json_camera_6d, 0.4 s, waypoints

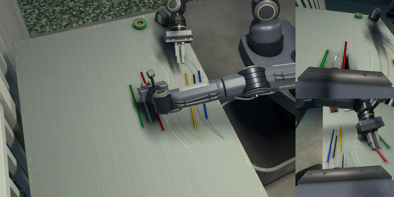R 132 -154 1517, 7 100 -7, -100 7 -4, 8. L -4 -56 1512, -27 -31 91, 95 -27 18, 17. Camera 1196, -2 -60 -80
{"right": {"position": [0.132, -0.154, 1.517], "rotation": [0.030, -0.068, -0.997, -0.997, 0.073, -0.035], "gripper": 0.008}, "left": {"position": [-0.004, -0.056, 1.512], "rotation": [-0.189, -0.913, -0.360, 0.945, -0.269, 0.184], "gripper": 0.017}}

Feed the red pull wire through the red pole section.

{"right": {"position": [0.132, -0.154, 1.517], "rotation": [0.030, -0.067, -0.997, -0.997, 0.073, -0.035], "gripper": 0.009}, "left": {"position": [-0.004, -0.053, 1.516], "rotation": [-0.185, -0.917, -0.354, 0.948, -0.261, 0.181], "gripper": 0.014}}
